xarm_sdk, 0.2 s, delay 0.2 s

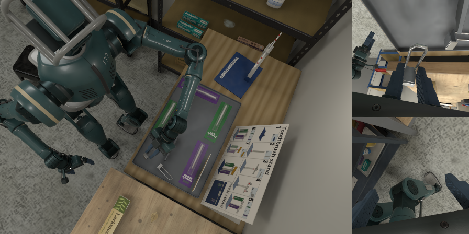R 165 -310 694, 27 19 -94, -45 -84 -30, 110. L 430 -62 947, -16 -64 -75, 97 -25 1, 21. Base. Camera 596 -206 2002, -16 31 -94, 78 62 7
right.set_servo_cartesian([164.9, -310.0, 694.0, -162.5, -7.8, -30.6])
right.set_gripper_position(850)
left.set_servo_cartesian([429.9, -62.4, 947.0, 179.6, 41.5, 75.3])
left.set_gripper_position(159)
base.move(0.0, 0.0, 0.0)

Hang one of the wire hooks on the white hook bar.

right.set_servo_cartesian([164.9, -310.1, 734.5, -162.5, -7.8, -30.6])
left.set_servo_cartesian([429.9, -62.4, 988.1, 179.5, 41.5, 75.3])
left.set_gripper_position(0)
